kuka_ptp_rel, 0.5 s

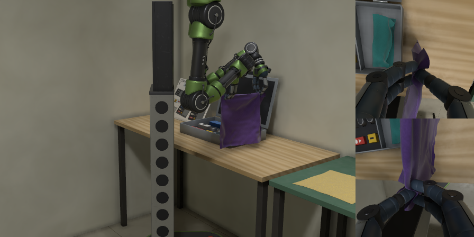R joints -35 -15 138 62 -105 116, 213 39 308, -14 28 -95, 56 -77 -31, 0, tips 0 -9 144, 12 3 146, -12 2 145. L joints 4 -6 136 34 -103 138, 411 182 307, 0 0 -100, 59 -81 0, 0, tips 0 8 145, 12 -4 147, -12 -4 146. Torso joints 774. Base. Camera -73 -2202 712, 1 97 -23, 100 -1 0

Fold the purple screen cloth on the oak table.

R: PTP_REL {A1 -3.96, A2 -2.79, A3 -0.14, A4 -10.60, A5 2.69, A6 -4.95}
R: GRIP(0.1)
L: PTP_REL {A1 -2.09, A2 -0.92, A3 -3.22, A4 -1.45, A5 4.37, A6 -0.89}
